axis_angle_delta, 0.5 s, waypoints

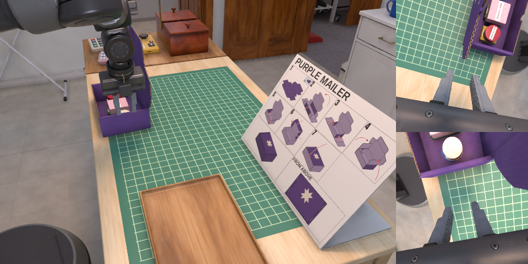R 486 -216 134, 3 16 -99, 98 -18 0, 32. L 632 160 202, -7 -30 -95, -99 14 3, 29. Base. Camera 259 -1010 624, 41 70 -58, 86 -50 0

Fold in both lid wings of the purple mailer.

right position: 7.7 -2.8 6.8; rotation: 1.00 -0.04 0.00 8.4; gripper: 2.9
left position: 0.3 -0.2 0.0; rotation: -0.18 -0.20 -0.96 2.1
base: 0.0 0.0 0.0
